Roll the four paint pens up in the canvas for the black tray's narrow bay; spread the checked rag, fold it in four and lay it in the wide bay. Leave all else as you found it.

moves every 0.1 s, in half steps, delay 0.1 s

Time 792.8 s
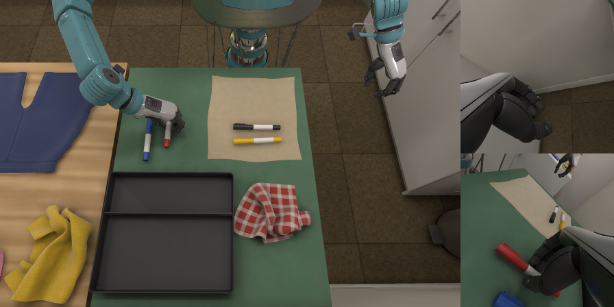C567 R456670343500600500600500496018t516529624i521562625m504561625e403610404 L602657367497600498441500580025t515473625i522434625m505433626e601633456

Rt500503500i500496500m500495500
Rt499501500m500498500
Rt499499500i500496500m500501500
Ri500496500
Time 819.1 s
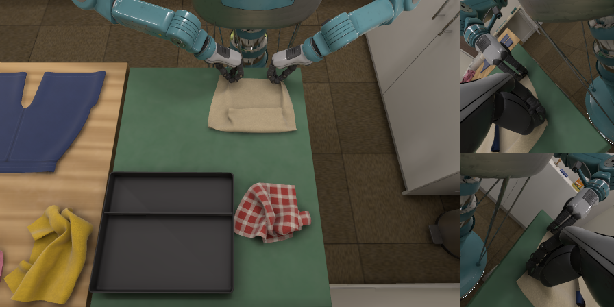C567 R498670385503600500600497499000t514546622i524549624m504554624e410621415 L538670385498600500600502499000t514454621i519443625m504446624e618628426

hold
hold
hold
Rt505515493
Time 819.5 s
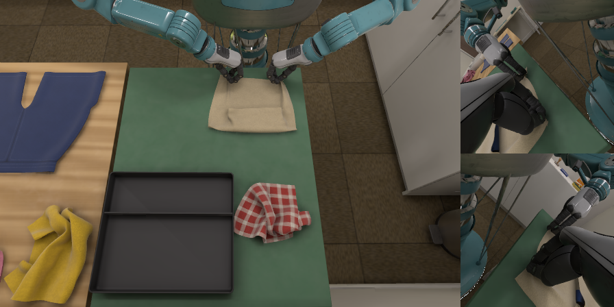C567 R498670385502600500600498499000t513549621i521547623m504555625e410621415 L538670385498600500600502499000t514454621i519443625m504446624e618628426

hold
hold
hold
hold
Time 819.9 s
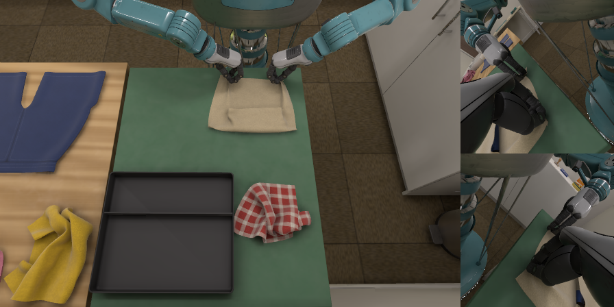C567 R498670385502600500600498499000t513549621i520547623m504555625e410621415 L538670385498600500600502499000t514454621i519443625m504446624e618628426

hold
R499488493506500501500t505512495i499494497m501493497 L501490494504500500500t504488495i501516494m501505498
R498474483511500501500t504510496i500495498 L501476485512500499500t503490496i501514495
R496460473518500500500t504508497i500496498m501494498 L502458474519500499500t503491497i501513495m500504498
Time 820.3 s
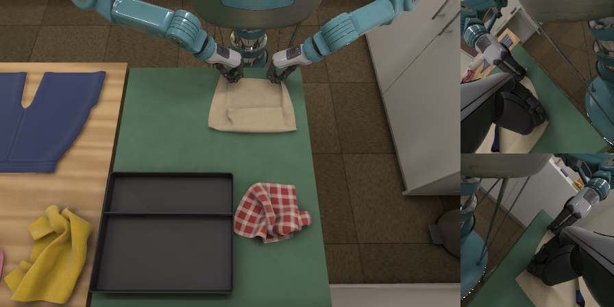C567 R498669385502600502600498499000t513549621i520547623m504555625e410621414 L538669385498600501600502499000t514454621i519443625m504446624e618628426

R497452471522498500500t504507497i500496498 L502450470522500500500t502492497i500512495m500504498
R499466481516498499500t504506498i499497499 L501466480515500501500t502493497
R499488493 L500488491t502493498i499511496
R500498500t503505498i499497499 Lt502494498i499510496
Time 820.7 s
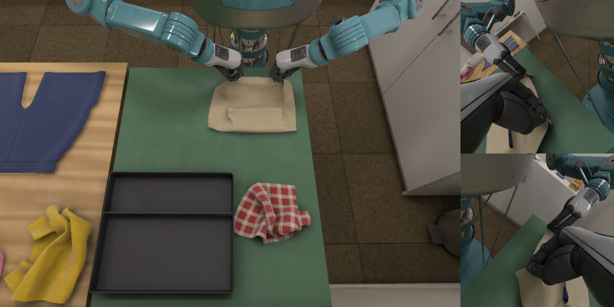C567 R498661380502599514600498500000t513549621i521547623m504556625e411619406 L539661380498599514600502499000t515454622i521444625m504445625e616628416

hold
Lm500504499
hold
Lt502495498
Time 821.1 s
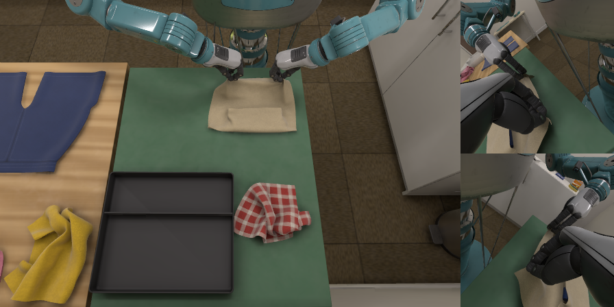C567 R498660380502599515600498500000t513549621i521548623m504555625e411619406 L539660380498599515600502499000t515454622i521444625m504445625e615628416

hold
hold
hold
hold
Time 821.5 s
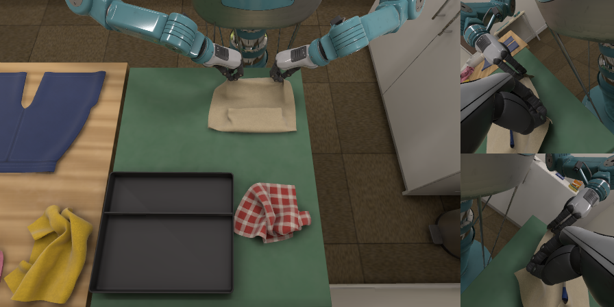C567 R498660380502599515600498500000t513549621i521548623m504555625e411619406 L539660380498599514600502499000t515455622i521444625m504446625e615628416

hold
hold
Rt503505498
hold
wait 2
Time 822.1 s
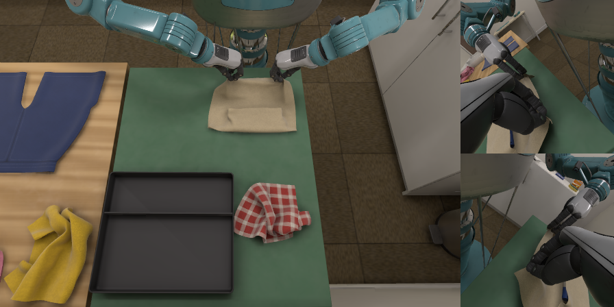C567 R498660380502599515600498500000t513549621i521548623m504555625e411619406 L539660380498599514600502499000t515455622i521444625m504446625e615628416

hold
hold
hold
hold
hold
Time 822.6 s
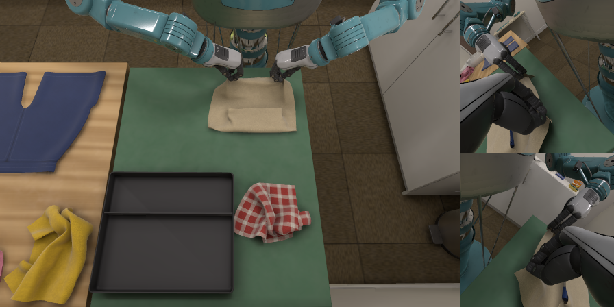C567 R498660380502599515600498500000t513549621i521548623m504555625e411619406 L539660380498599514600502499000t515455622i521444625m504446625e615628416

hold
hold
hold
hold
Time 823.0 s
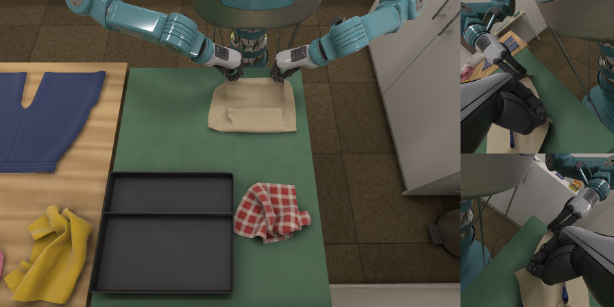C567 R498660380502599515600498500000t513549621i521548623m504555625e411619406 L539660380498599514600502499000t515455622i521445625m504446625e615628416

hold
hold
hold
hold
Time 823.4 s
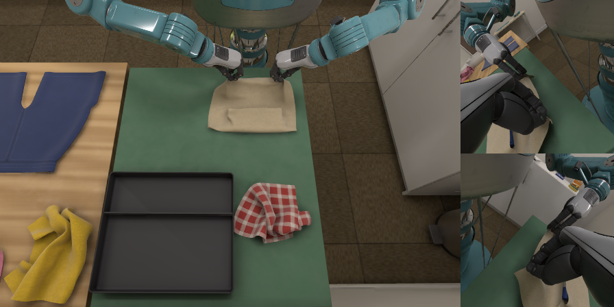C567 R498660380502599515600498500000t513549621i521548623m504555625e411619406 L539660380498599514600502499000t515455622i521444625m504446625e615628416

hold
hold
hold
hold
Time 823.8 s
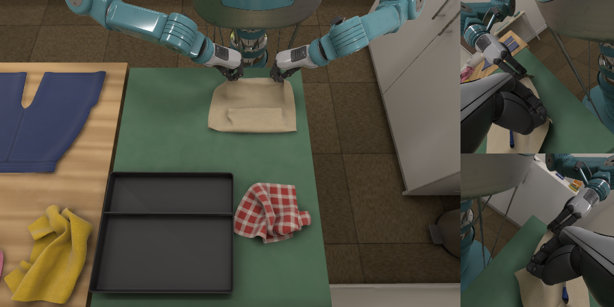C567 R498660380502599515600498500000t513549621i521548623m504555625e411619406 L539660380498599514600502499000t515455622i521445625m504446625e615628416

hold
hold
hold
hold
hold
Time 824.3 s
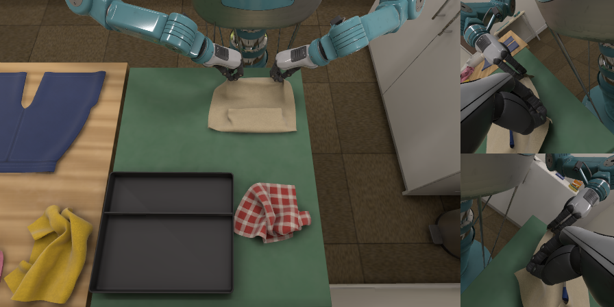C567 R498660380502599515600498500000t513549621i521548623m504555625e411619406 L539660380498599514600502499000t515455622i521445625m504446625e615628416

hold
hold
hold
hold
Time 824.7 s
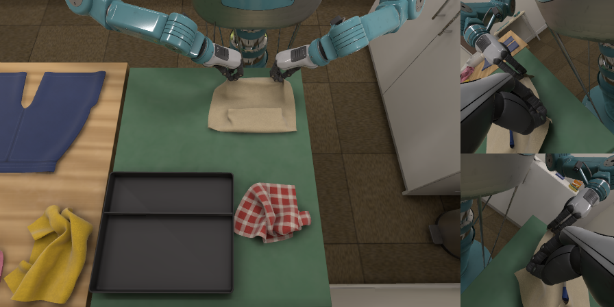C567 R498660380502599515600498500000t513549621i521548623m504555625e411619406 L539660380498599514600502499000t515455622i521445625m504446625e615628416

hold
hold
hold
hold
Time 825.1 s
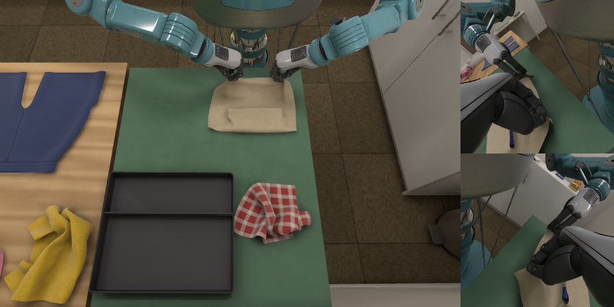C567 R498660380502599515600498500000t513549621i521548623m504555625e411619406 L539660380498599514600502499000t515455622i521445625m504446625e615628416

hold
hold
hold
hold
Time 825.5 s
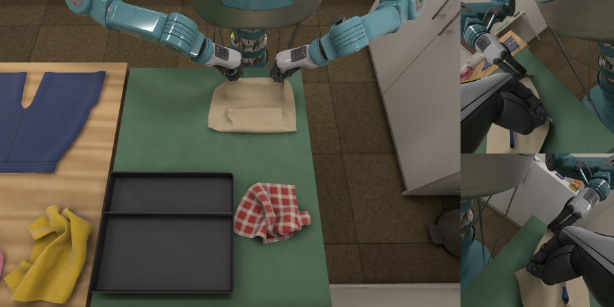C567 R498660380502599515600498500000t513549621i521548623m504555625e411619406 L539660380498599514600502499000t515455622i521445625m504446625e615628416

hold
hold
R498484483508500502500 L501484485507498499500
R495468466515500501500 L503468468516498499500
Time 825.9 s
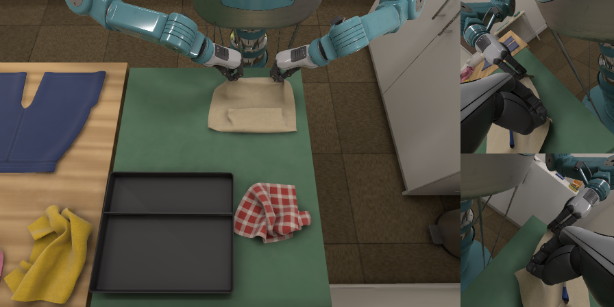C567 R498660380502599515600498500000t513549621i521548623m504555625e411619406 L539660380498599514600502499000t515455622i521445625m504446625e615628416

R496460451520500501500 L503460450521500499500
R496458442522500500500 L502458440523500499500
R496462435522500500500 L500462435523500499500
R498470431524500501500 L500470430523500499500
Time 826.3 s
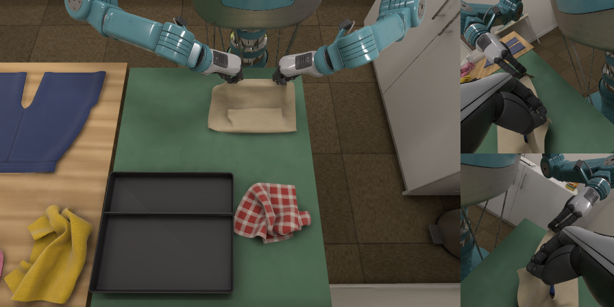C567 R497652371501596528600499499000t513549621i521548623m504556625e416617396 L539652371498596528600502500000t515455622i521445625m504446625e611625404

R499484428524498501500 L499484428523500499500
R498498425522498500500 L498498425523500499500
R498516425521500502500 L500516426522500498500
R498528429521500502500 L498528429522498498500
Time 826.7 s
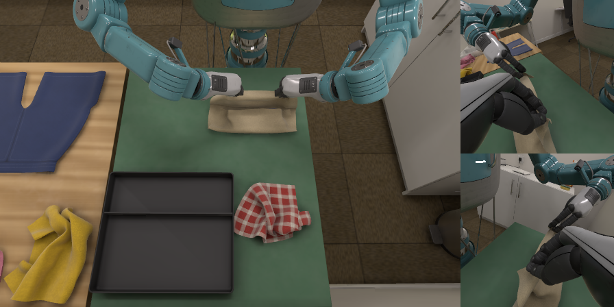C567 R497648356501589545600499500000t513549621i521547623m504556625e425614384 L539648356499589545600501500000t515455622i521445625m504446625e602620389

R499534436521500502500 L499534436521498499500
R498536443520500501500 L500536444519500499500
R498532452515500501500 L500532453514500498500e441446445
R498526461512500502500 L500526462512498499500e438440450
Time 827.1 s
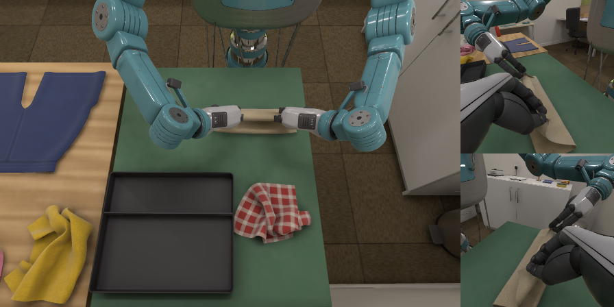C567 R497654343500581559600499501000t513549621i521547623m504556625e440610373 L539654342499581559600501500000t515455622i521445625m504446625e589612376

R495518475508500502500t503503499i499499499m500496498 L505518473508498497500t502495498i500507497m500502498e445450462
R490510488t503494501i500507501m500502499 L510510489t501504501i500500499m500496499e475476483
R486504497t503482503i501515502m500509500 L515504497t501514502i500492500m500490500
R484500501t503477503i501516502m501511500 L516500499t500518502i500488500m500489500
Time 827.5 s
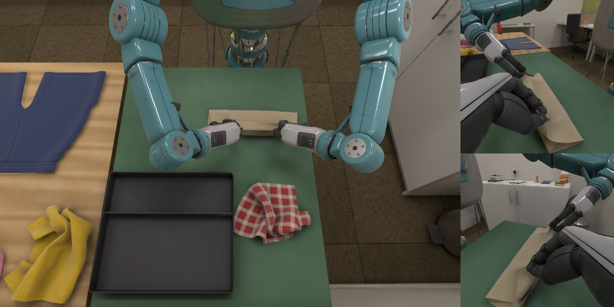C567 R496658337500576565600499501000t512549621i521548623m504556625e451605367 L540658337499576565600500501000t515456622i521445625m504444625e579602368

R487496500t504484504i500510502m501501500 L512498499t500510502i500494501m500496501
R489490499t501491501i499507501m500503500 L510490498t500508501i500494501m500495501
R491482500t500492500i499509500m500507500 L513482498496496498500i500497500m500497500
R494476503500504500500t500490500i500511500m500510500 L519478499488488496500t500508500i500492500m500492500
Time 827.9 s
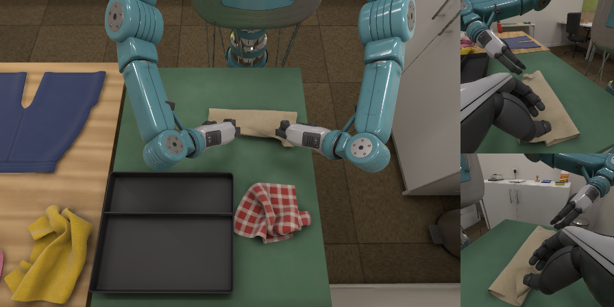C567 R493657337500577564600500501019t515529624i521563625m504564625e447605368 L543657336500577564600500501022t515471624i521435626m504435626e584604369

R496472503497508501500t500499500i500501500m500501500 L523476503483482493500e590530535
R503474506490520502500t500498500i500502500m500502500 L525474499481480493500e584518533
R511478510483536502500t500494500i500506500m500506500 L523476494481478493500e568510531
R515482515480548503500t500487500i500514500m500514500 L523478485479476493500
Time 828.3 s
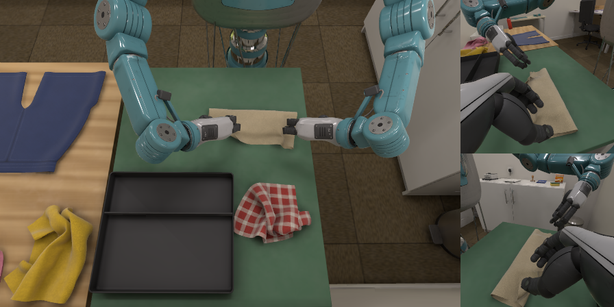C567 R493651338505580560599501490030t515524624i521569625m504570625e435609375 L548652336496585553599495514035t515478624i521428626m504428626e601608377

R525490517477556506500t500483500i500517500m500517500 L525482474477474492500
R535498520476560508500t500481500i500518500m500518500 L524490467475470492500
R539502520476562512500t500481500i500517500m500518500 L520496461473470491500
R541504521477564515500t500482499i500517499m500518500 L519500458472470490500
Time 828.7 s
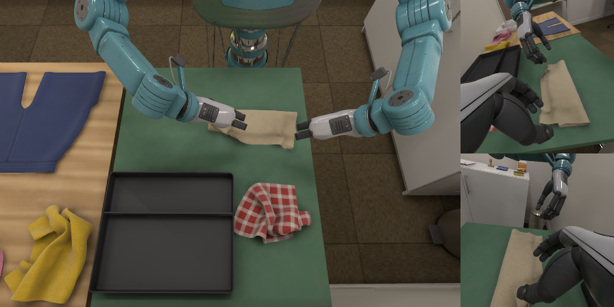C567 R498650340520589542589501455064t515508625i521587626m504587625e424614386 L552649330493592539594493533036t515478624i521428626m504428626e609609381

R544504523478562516500t500486498i500513499m500514500e503534542 L518500457472470488500
R544504523481562519500e535546532 L517500459472470488500
R544506519484564523500 L519500460472470490500
R544506516485564524500 L518500462473472491500
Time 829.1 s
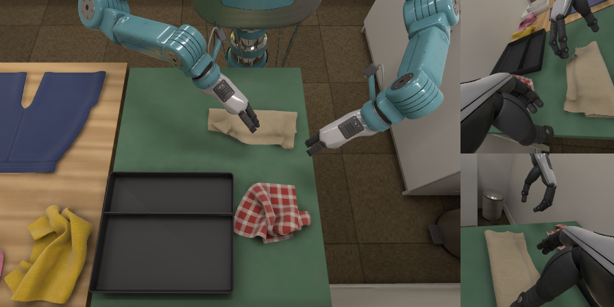C567 R507651344521596517559501419096t515489623i521605624m504606626e424621395 L556649320495598518584494554036t515478624i521428626m504428626e614609385

R544506516489564526500 L514502469478478491500
R542506515493562526500 L507500479485484494500
R535504511497550523500 L503500490492492498500
R523504508498534517500
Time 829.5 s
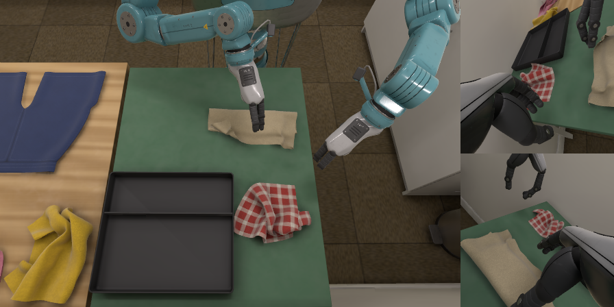C567 R516653347508600501516500401096t515488623i521606624m504607625e444630396 L559649313500600501573499568036t515478624i521428626m504428626e616611387

R512502504499516511500
hold
hold
hold
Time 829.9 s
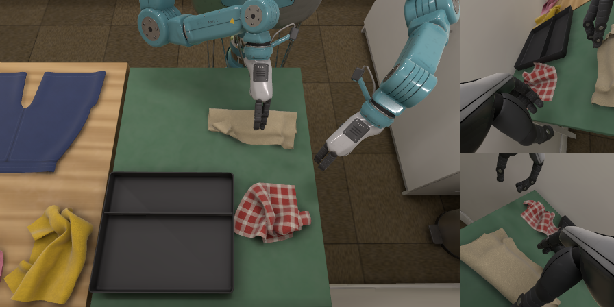C567 R519653348500600500500500400096t515488623i521606624m504607625e454631396 L559649313500600500572500569036t515478624i521428626m504428626e616611388

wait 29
R500502500
R500510500
R499524497
R500538496500502500500
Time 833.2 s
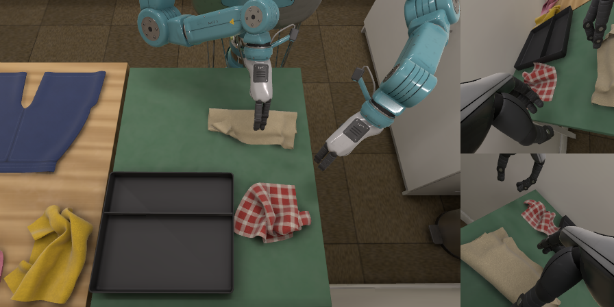C567 R519654348500600500501500400096t515488623i521606624m504607625e454631396 L559649313500600500572500569036t515478624i521428626m504428626e616611388

R503548495
R502552496500502500500e494504511
R501550498500504500500e494504508
R501540498
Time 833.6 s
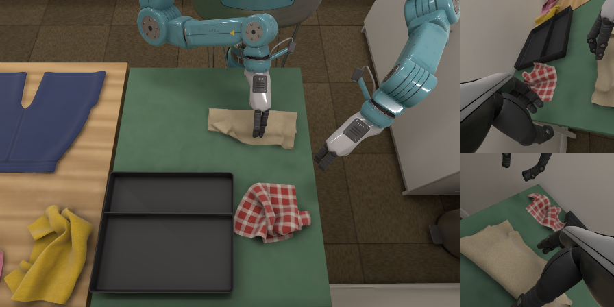C567 R519665347499600500499500400096t515488623i521606624m504607625e453633399 L559649313500600500572500569036t515478624i521428626m504428626e616611388

R500528500
R500514500
hold
hold
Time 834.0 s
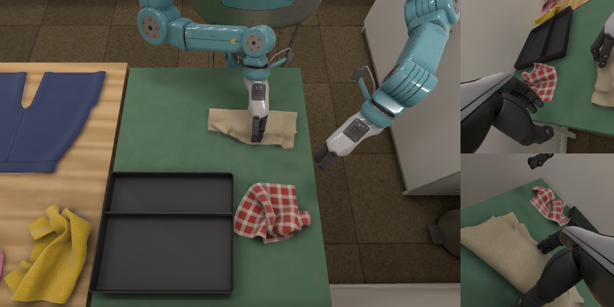C567 R519670347500600500498500400096t515488623i521606624m504607625e453633400 L559649313500600500572500569036t515478624i521428626m504428626e616611388

Rt500506502i500494501m500497500
Rm500495500
Ri500496501
Rt500502500m500501500
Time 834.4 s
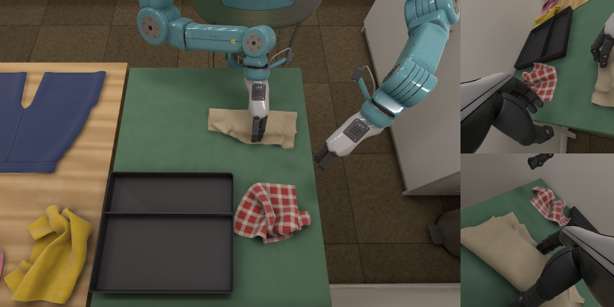C567 R519670347500600500498500400096t515491624i521600625m504604625e453633400 L559649313500600500572500569036t515478624i521428626m504428626e616611388

R499500502t500505501i500497501m500500501
Rt500500499i500498500m500498500
Rt500504500i500496500m500491500
Rm500490499
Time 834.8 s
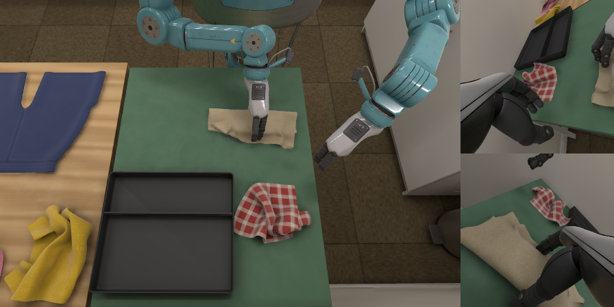C567 R519670347500600500498500400090t515496625i521598626m504603626e453633400 L559649313500600500572500569036t515478624i521428626m504428626e616611388

Rt500504500i500497500m500496500
Rt500501500i500501500
Rt500506500i500497500m500499500
Rt500501500i500499500m500498500
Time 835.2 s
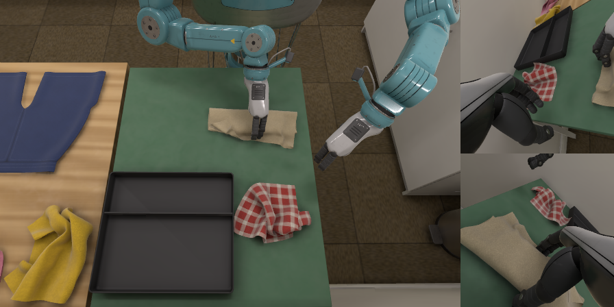C567 R519670347500600500498500400081t515499625i521595626m504596625e453633400 L559649313500600500572500569036t515478624i521428626m504428626e616611388

Rt500502500i500499500m500499500
Rt500498500i500500499m500499500
Rt500501500i500499500m500497500
R502500501t500504500i500496500m500495500
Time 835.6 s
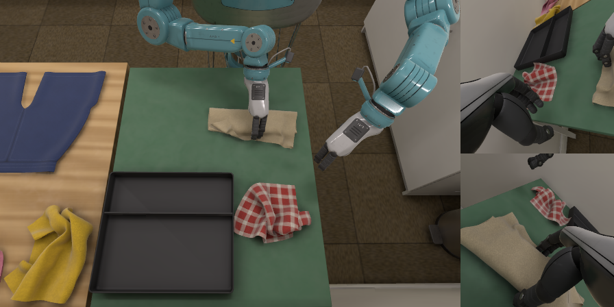C567 R519670347500600500498500400078t515501625i521594626m504595625e453633400 L559649313500600500572500569036t515478624i521428626m504428626e616611388

R501500503t500503500i500495500m500495500
Rt500503500m500495500
Rt500499500i500501500m500499500
Rt500505500i500498500m500498500
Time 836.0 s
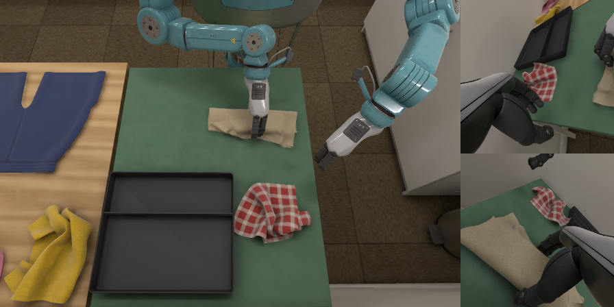C567 R519670347500600500498500400071t515504625i521589625m504590625e453633400 L559649313500600500572500569036t515478624i521428626m504428626e616611388

Rt500511500i500494500m500497500
Rt500514500i500491500m500495500
Rt500513499i500491500m500494500
Ri500491500m500494500
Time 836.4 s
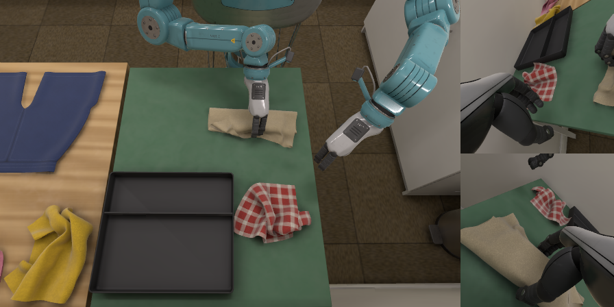C567 R519670347500600500498500400063t515509625i521587625m504588625e453633400 L559649313500600500572500569036t515478624i521428626m504428626e616611388

Rt500512499
Ri500491500m500493499
Rt501513499
hold
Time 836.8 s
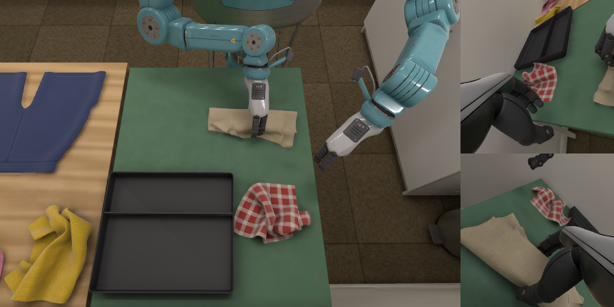C567 R519670347500600500498500400063t515509625i521586625m504587625e453633400 L559649313500600500572500569036t515478624i521428626m504428626e616611388

hold
hold
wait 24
R500498500
R500494500
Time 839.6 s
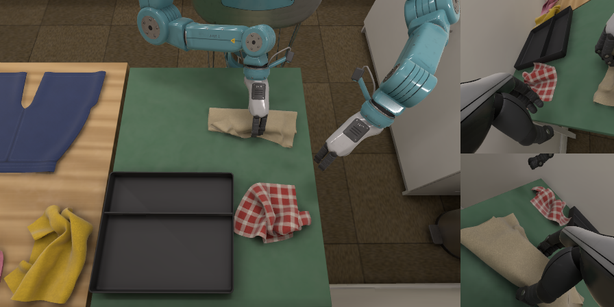C567 R519670347500600500498500400063t515509624i521586626m504587625e453633400 L559649313500600500572500569036t515478624i521428626m504428626e616611388

R500488500
R500476500t500514499i500491500
R501464498t500511499i500491499m500493500
R500460500t500509499i500492499m500492500
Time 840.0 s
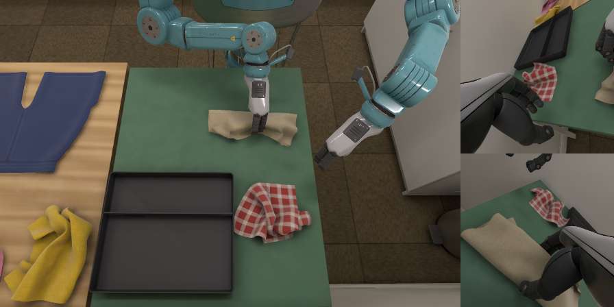C567 R519667347500600500498500400045t516520624i521579625m504581624e453633399 L559649313500600500572500569036t515478624i521428626m504428626e616611388

R500462500t500508499i500492499m500492500
R500468500t500507499i500494499m500493500
R500476500t499497502i500498501m500498501
R500488500t499498502i500498501m500496501
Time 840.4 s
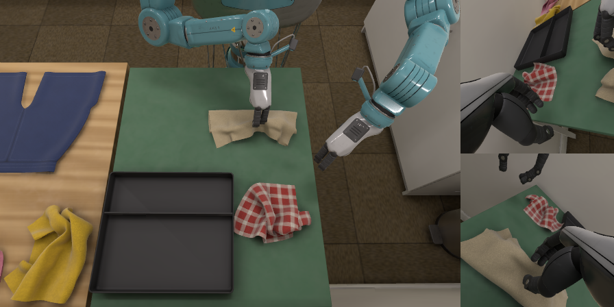C567 R519659347500600500498500400026t516530623i521569624m505572625e454632397 L559649313500600500572500569036t515478624i521428626m504428626e616611388

Rt499499501m500496500
Rt500504500i500496500m500495500
Rt500505500i500495500m500495500
Ri500495500m500495500
